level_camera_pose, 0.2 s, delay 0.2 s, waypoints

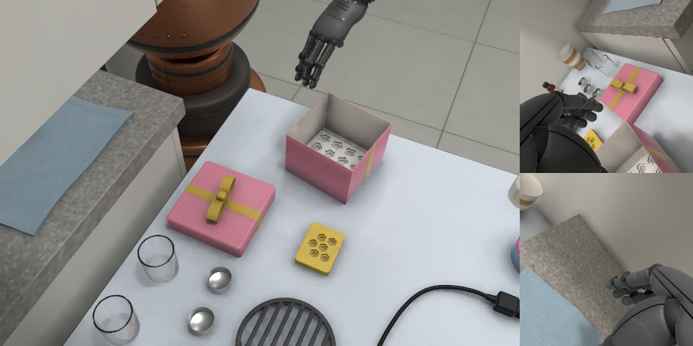R -376 463 485, 0 100 0, -44 0 -90, 81, tips 13 -10 103, 18 89 104, 3 90 105, -11 90 102. L 92 551 659, -7 100 3, 62 2 79, 81, tips 12 17 100, 18 -95 101, 3 -95 102, -10 -96 98. Camera 743, -1 79 61, 100 2 0
R406616371500600500456500410081t500500500i500500500m500500500r500500500 L523638415493600503562502579081t500500500i500500500m500500500r500500500

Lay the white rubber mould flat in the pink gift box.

done
